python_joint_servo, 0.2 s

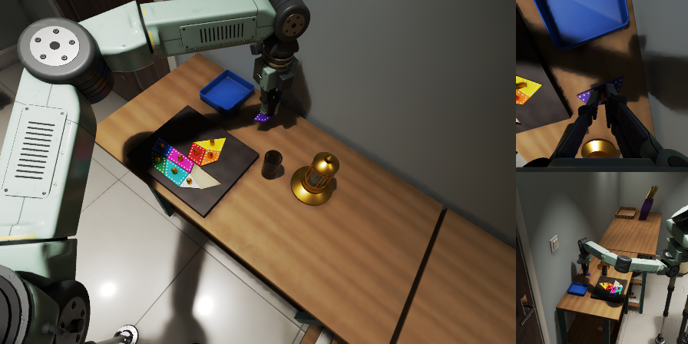R joints -19 108 93 76 72 91 -105, 786 -203 76, 0 0 -100, 75 -66 0, 10. Torso joints 558. Base. Camera 304 -237 603, 48 2 -88, 23 -97 10
arm.servo_j([-0.335, 1.882, 1.631, 1.333, 1.251, 1.590, -1.837])
arm.gripper.move(0.010)
torso.move(0.558)
base.move(0.000, 0.000, 0.000)

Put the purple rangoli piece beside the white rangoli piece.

arm.servo_j([-0.341, 1.882, 1.628, 1.344, 1.252, 1.590, -1.825])
arm.gripper.move(0.006)
